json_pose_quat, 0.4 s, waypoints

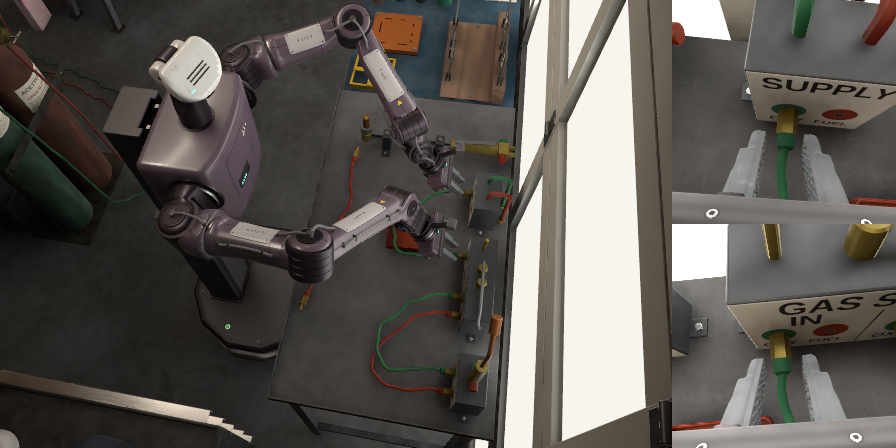R 669 -45 79, 61 0 -80, 0 -100 0, 29. L 667 157 80, 61 1 -79, 2 -100 0, 29. Base. Camera 581 -697 1493, -15 43 -89, 98 19 -7
{"right": {"position": [0.669, -0.045, 0.079], "rotation": [0.000, 0.948, 0.000, 0.320], "gripper": 0.029}, "left": {"position": [0.667, 0.157, 0.080], "rotation": [0.003, -0.947, -0.009, -0.320], "gripper": 0.029}, "base": [0.000, 0.000, 0.000]}

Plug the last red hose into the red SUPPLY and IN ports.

{"right": {"position": [0.623, -0.083, 0.105], "rotation": [0.041, 0.940, -0.123, 0.317]}, "left": {"position": [0.630, 0.182, 0.105], "rotation": [0.042, -0.938, -0.129, -0.318]}}
